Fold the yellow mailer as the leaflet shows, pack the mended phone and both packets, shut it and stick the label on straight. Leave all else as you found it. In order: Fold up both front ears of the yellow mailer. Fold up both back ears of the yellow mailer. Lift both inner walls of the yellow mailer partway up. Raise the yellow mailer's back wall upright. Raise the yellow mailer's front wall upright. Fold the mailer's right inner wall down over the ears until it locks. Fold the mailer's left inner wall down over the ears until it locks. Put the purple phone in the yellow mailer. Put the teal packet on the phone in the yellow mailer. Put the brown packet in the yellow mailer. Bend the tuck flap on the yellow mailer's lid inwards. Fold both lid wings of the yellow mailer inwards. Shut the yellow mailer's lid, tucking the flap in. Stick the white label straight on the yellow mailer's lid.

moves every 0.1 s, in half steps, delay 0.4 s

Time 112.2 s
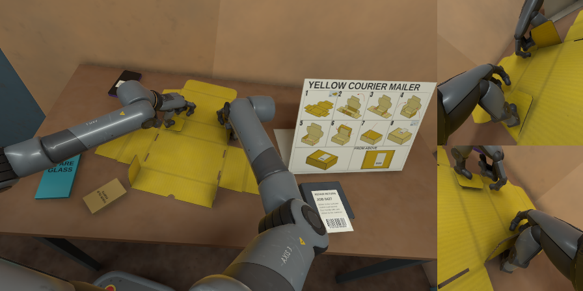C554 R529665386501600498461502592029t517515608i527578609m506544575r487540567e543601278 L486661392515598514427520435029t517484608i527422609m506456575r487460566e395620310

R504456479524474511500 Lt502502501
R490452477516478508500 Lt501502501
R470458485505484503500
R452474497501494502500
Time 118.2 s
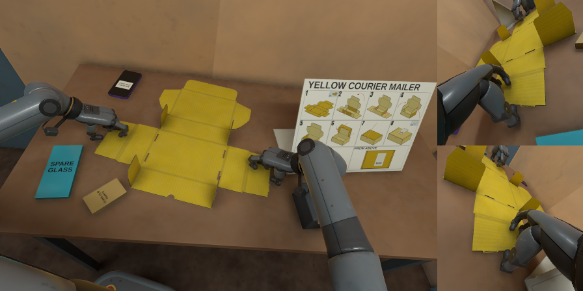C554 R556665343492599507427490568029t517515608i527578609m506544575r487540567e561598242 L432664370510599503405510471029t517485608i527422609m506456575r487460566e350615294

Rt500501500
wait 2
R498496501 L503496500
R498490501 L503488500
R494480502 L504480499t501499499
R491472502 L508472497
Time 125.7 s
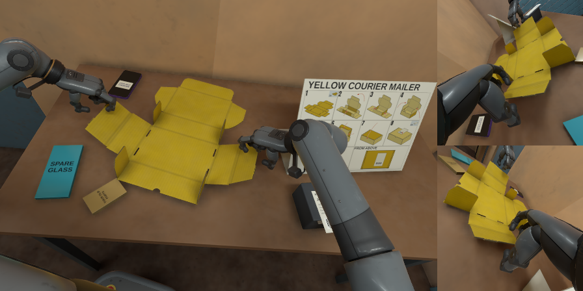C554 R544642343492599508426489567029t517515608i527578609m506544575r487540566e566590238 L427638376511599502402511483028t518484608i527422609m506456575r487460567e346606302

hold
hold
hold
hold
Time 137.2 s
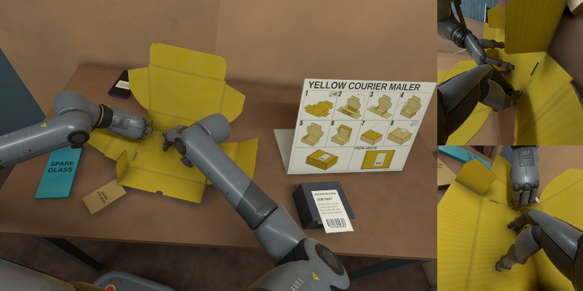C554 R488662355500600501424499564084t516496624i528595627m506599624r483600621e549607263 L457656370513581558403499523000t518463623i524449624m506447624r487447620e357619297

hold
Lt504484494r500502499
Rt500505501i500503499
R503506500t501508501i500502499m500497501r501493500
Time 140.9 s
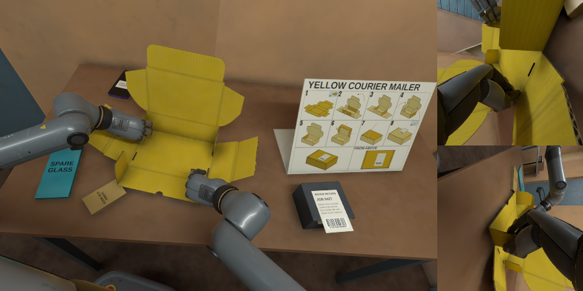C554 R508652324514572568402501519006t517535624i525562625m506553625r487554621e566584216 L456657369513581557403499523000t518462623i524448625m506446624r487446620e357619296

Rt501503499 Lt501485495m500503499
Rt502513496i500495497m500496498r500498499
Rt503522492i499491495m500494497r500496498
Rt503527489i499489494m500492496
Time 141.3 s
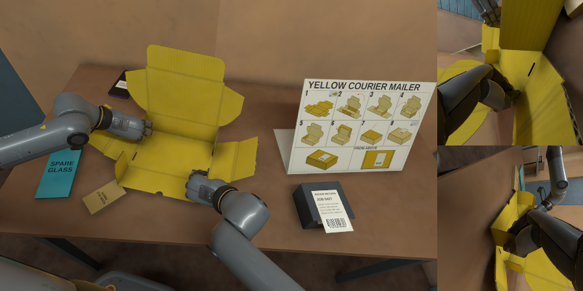C554 R508653324514572568402501519003t516535624i524556625m506552625r487551621e565585217 L456657369513581557403499523000t518462623i524448625m506446624r487446620e357619296

Rr500496498
hold
Rm500492496
hold
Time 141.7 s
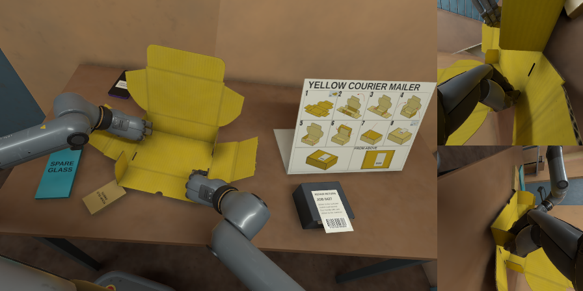C554 R508653324514572568402501519000t517538623i524552623m506552624r487551621e565585217 L456657369513581557403499523000t517462623i524448625m506447624r487446620e357619296

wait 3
R501500502 L499510498
R504498505496500501500 L499514498
R502496509487498503500 L499516498
R502494516477498506500 L500516500
R505496522462500507500e520456574 L500514500
R505496529453502509500e512474577
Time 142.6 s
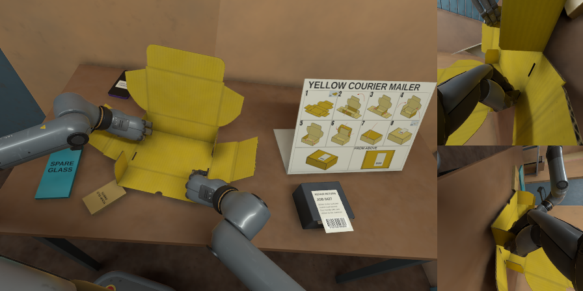C554 R509653324514572568402501519000t516538623i524552624m506552624r487551621e566585217 L456657369513581557403499523000t517462623i524448625m506447624r487446620e357619296

R503498533445500510500e502496590
R504500540434500514500e492518603
R502504544427500514500i499491496r500497499 Li499512495
R501508547426500515500
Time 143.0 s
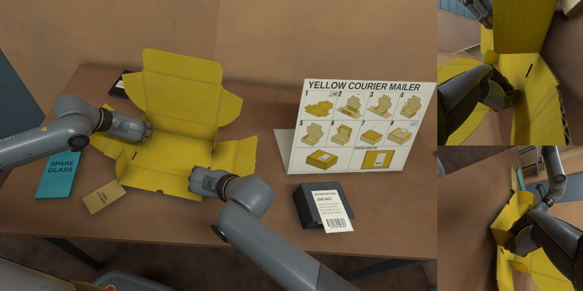C554 R510652327511583555402501518000t516538623i524552624m506551624r487550620e569577228 L456658369513581558403499523000t517462623i524448625m506447624r487446620e357619295

R502516544434500514500 L500508497506500501500
R502522539447500511500i499493497m500491495r500496498 L502512496514498502500
R505524529461500508500m500488494r500498499 L502512496517498502500
R504526522469500506500t505523490i499489495m500487493r500500501 L503512495520498502500
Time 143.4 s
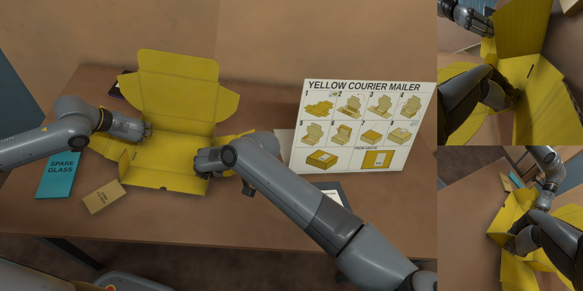C554 R511653334503599512402501518000t516537624i524551623m506551624r487552621e568580249 L456658369513581558403499523000t517462623i524447625m506448624r487447620e357619295

R502526516481502505500t505524490m500490495r500500501 L505512496520498502500
R500520510 L504514499520498502500
R500518503r500498499 L504514499520498502500
L504514499520498502500
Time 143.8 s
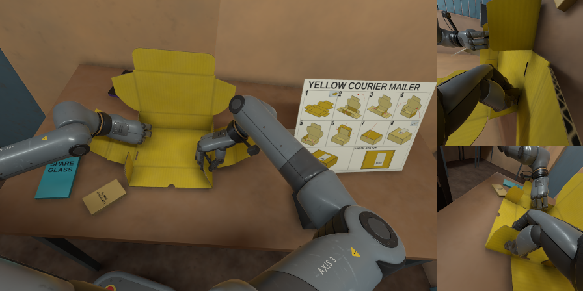C554 R511655340495596472401500517000t515539623i524553624m506554625r487547619e558586271 L456658370512575565402497521000t518463623i524447625m506449623r487447620e357621291

R500518503 L504510499513500500500
hold
L503508500
hold
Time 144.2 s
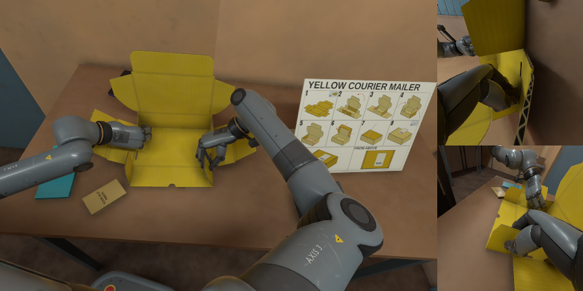C554 R512656341494594465402500517000t516540623i524554624m506554625r487547620e555587275 L456659369510563577402493518000t518463623i524447625m506449623r487447620e359625284

hold
R500512503
R500504503
R496504501 L501508504
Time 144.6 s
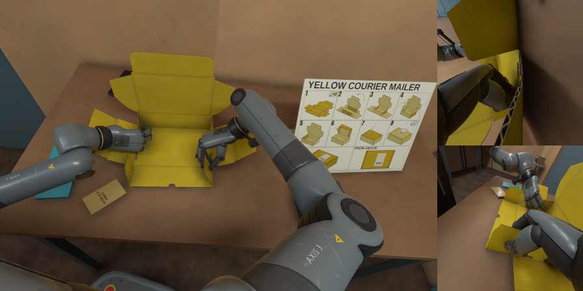C554 R512656341494594465402500517000t517540623i524554624m506554625r487546619e555587275 L456659369510558581402492517000t518463624i524447625m506449623r487447620e360627281

R490504497498504501500 L499506508
R483504491 L494508515498504501500t499484494m500501499
R475504484501506502500 L489506521500506500500
R470504481503508500500 L485506527499508498500
R468504479503508500500e514496479 L486506531499508498500
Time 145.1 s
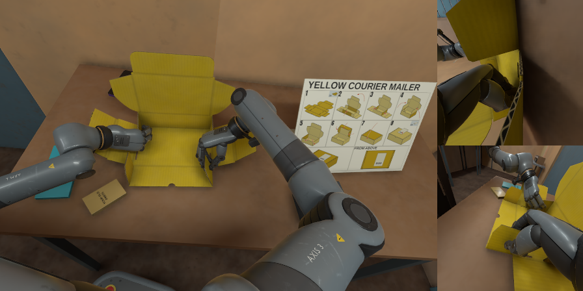C554 R512655341494593465402500517000t516540623i524554624m506555626r487546619e555587275 L456659370510558581402492517000t518463624i524447625m506449623r487447620e360627281

R472504481503506500500 L488506530499506498500
R478502484503506500500t504521491i499486494 L489504524499506498500
R484502490 L491504517
R491502495500502500500 L493506511
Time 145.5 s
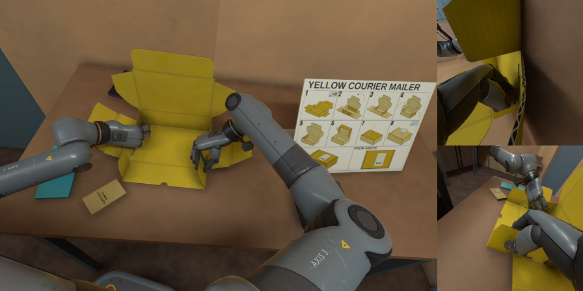C554 R507655339492594467402500522000t516541622i524555624m506555626r487546619e557587271 L454659374513558580402493521000t517463623i524448625m506449623r487447620e357623286

R495502497
L498506504
L498506504
hold
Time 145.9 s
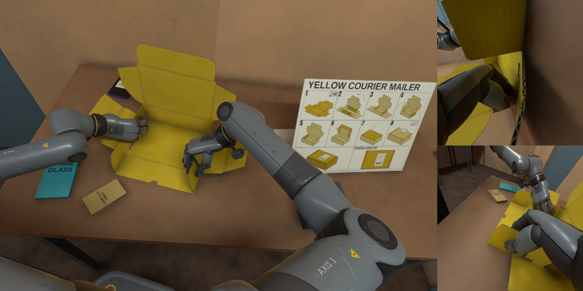C554 R502655336491595469403499526000t517541623i524555624m506554625r487546619e559587268 L452659379518558579403495525000t516463623i524449625m506448623r487447620e353618292

hold
Rt502518492i499487495m500492496
Rt501508497i500495498m500496498 Lt503484495i499510496m500504499
Rt500499500i500501500m500501500
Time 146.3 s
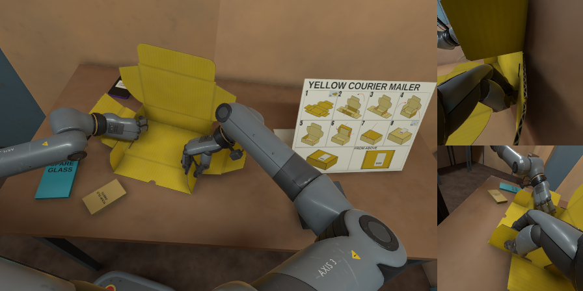C554 R501655335491595469403500526000t517541623i524555624m506554625r487546619e559587268 L452659379518558579403495525000t516463623i524449625m506448623r487447620e353618293

Rt500499500r500501500
Rt500499500i500502500m500502500r500503500
Rt500498500i500502500m500502500r500504500
Rt500496500i500504500m500505500r499506500
Rt500491500i501507500m500508499r499509500
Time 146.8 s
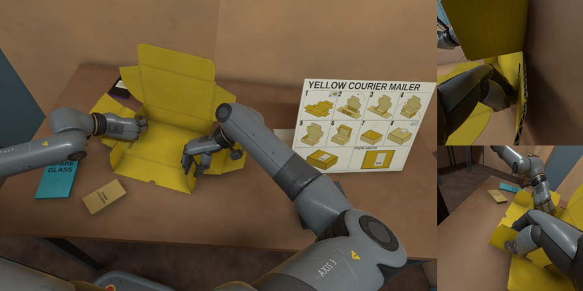C554 R501655335491595469403499526000t517539623i524556625m506555625r487546619e559587268 L452659379518558579403495525000t516463624i524449625m506448624r487447620e353618293

Ri500505500r499510501
Rt500496501r499510502
Rm500501500r499507502
R500500500504500499500
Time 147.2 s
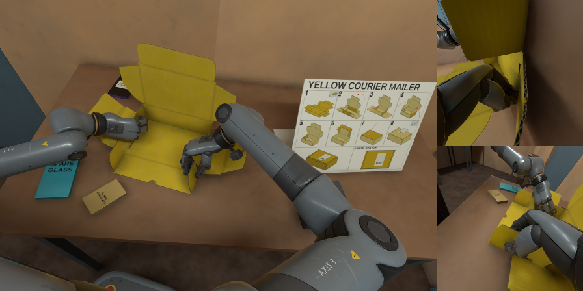C554 R501656335491595469403500526007t517536623i525560625m506559625r487552619e559587268 L452659380518558579403495525000t516463624i524449625m506448624r487447620e353618293

R500500497513500497500 L498506501498500501500
R501498494523500494500 L498506501497500502500
R499498493534500491500 L498504504492500503500
R500498490541500488500t500499500 L499500506485500504500
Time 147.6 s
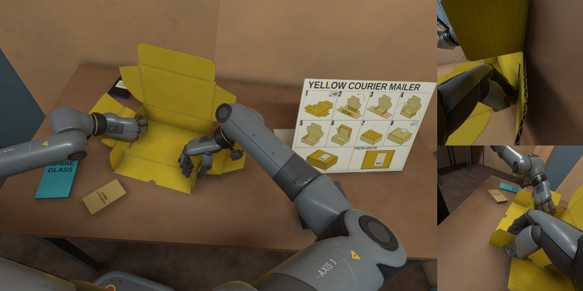C554 R501656335491595469403499526017t516530624i525564625m506564624r486563621e559587268 L452659380518558579403495525000t516463624i524449625m506448624r487447620e353618293

R500498490546498487500 L501496507481500505500e502482532
R499498488549498487500 L502494509479500506500
R499498488550500489500 L502494509477500506500
R500500490550500489500 L503496508478500504500
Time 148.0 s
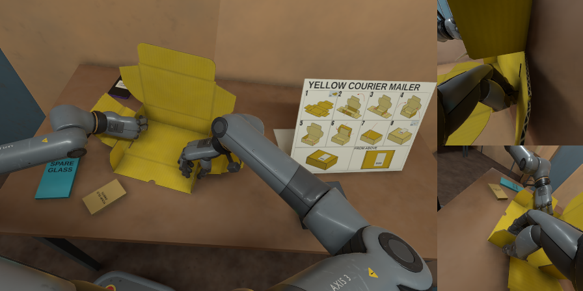C554 R501655334497599490403500526017t516530624i525564625m506564625r486564621e563585261 L452659380517561577404494526000t516463624i524449625m506448624r487447620e353617294

R500500490550498486500 L502496506484500505500
R498500491549498487500 L501498504490500503500
R499500493544500488500
R499500496529500492500
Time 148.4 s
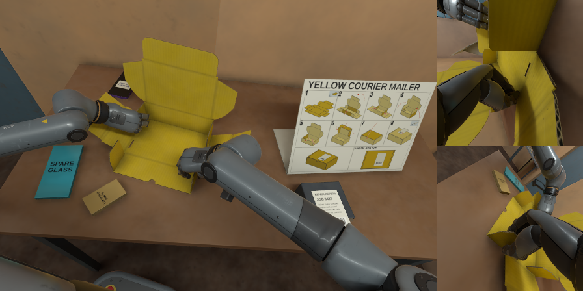C554 R501655333507596526403500525018t516530624i525564625m506564625r486564621e568582248 L452658381514573566404495527000t516463624i524449625m506448624r487447620e353612302

hold
hold
hold
Lt503484494m500504497
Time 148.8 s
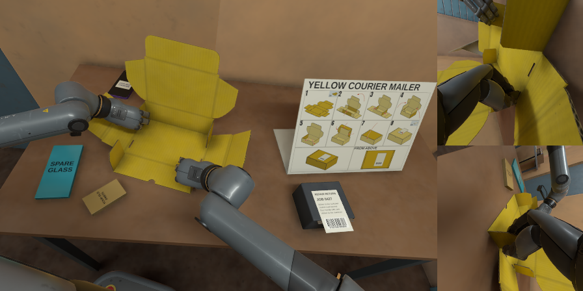C554 R501654332514582556403500524018t516529624i525564625m506564625r486564621e567587233 L452657381513578562404495527000t516463624i524449625m506448624r487447620e354609306

hold
R501502502
hold
hold
R500502497516500495500t500503500i500499500m500498500r500498500
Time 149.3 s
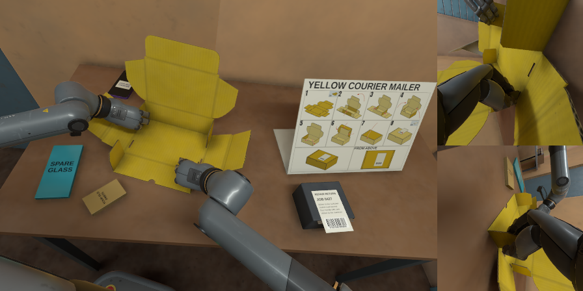C554 R501654332515580558403501524018t516529624i525564625m506564625r486564621e566589231 L452657381513578562404495527000t517463624i524449625m506448623r487447620e354609306

R499502496531500491500t500506500i500495500m500495500r501494500
R501502494532500492500m500495500
R502500496526500495500t500506500i500495500m500495500r501494500
R503502498515500496500t500505500i500495500m500495500r501494500
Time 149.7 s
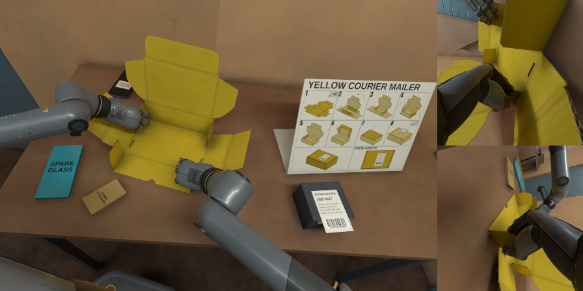C554 R501654333515579560403501524018t516530624i525564625m506564625r486564621e566589231 L452657381513578562404495527000t517463624i524449625m506448623r487447620e354609306

Rt500505500i500495500m500495500r501494500
R498500501t500505500i499494500m500495500
Rt501508497i500496498m500498499r500496499
Rt503524489i499488494m500495496r500495498
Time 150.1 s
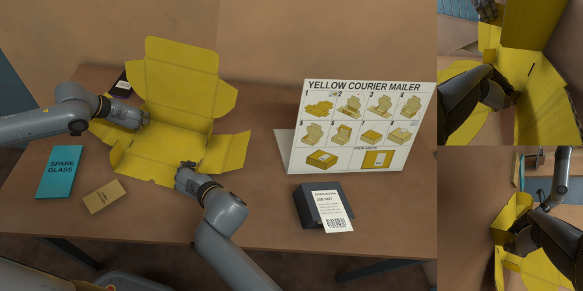C554 R502654332519564575403501524005t516536624i525558625m506558625r487557621e560599219 L452657381513578562404495527000t517463624i524449625m506448623r487447620e354609306

Rt506538478i498481489m500491494r501493497
R500500500t507540476i498478488m500490494
Rr501493497
hold
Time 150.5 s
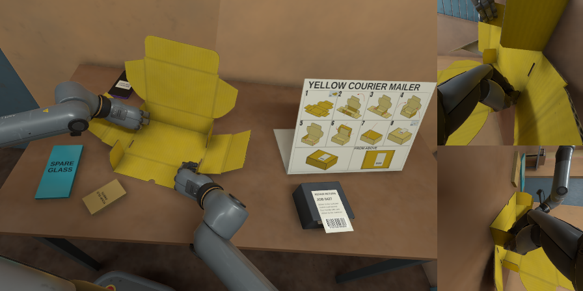C554 R502654332519563575403501524000t516539624i524554625m506554625r487552622e559600218 L452657381513578562404495527000t517463624i524449625m506448623r487447620e354609306

Rm500490495
R498500501r501492496
R497498500497504500500
R495494504488504501500
R497492510479502506500
R502490519467500510500
